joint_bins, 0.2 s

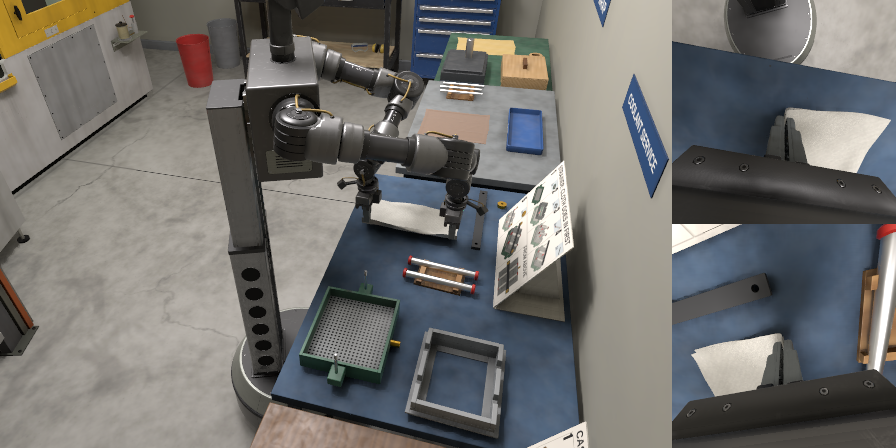R joints 80 9 -117 76 -58 -3 3, 540 -103 898, 2 3 -100, -42 -91 -4, 2. L joints 75 -7 -122 113 -68 -25 5, 282 20 897, 0 0 -100, 43 90 0, 2. Torso joints 894. Base. Camera 80 -1341 1954, 6 78 -62, 100 -9 -3

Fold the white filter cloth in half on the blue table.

122 135 123 131 131 122 124 33 116 114 125 107 129 128 124 33 128 128 128 128
